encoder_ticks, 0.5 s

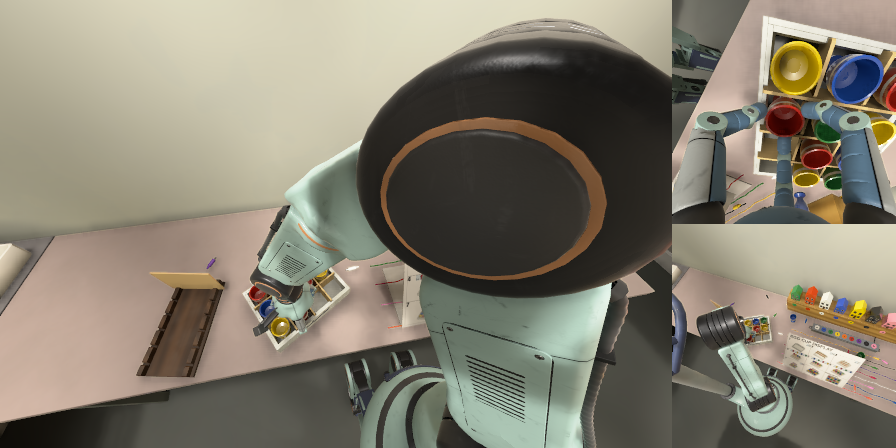R joints -46 17 130 -15 27 50, 231 262 72, 0 -1 -100, 99 17 0, 45, tips 0 -30 147, 27 15 146, -26 15 147. Torso joints 246. Base. Camera 47 197 685, 59 -11 -80, -18 -98 0
1524,2245,3528,1872,2359,2614,45,0,-30,147,27,15,146,-26,15,147,246,0,0,2048

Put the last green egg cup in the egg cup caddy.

1567,2152,3509,1920,2459,2526,77,0,-47,147,41,24,146,-40,23,147,246,0,0,2048
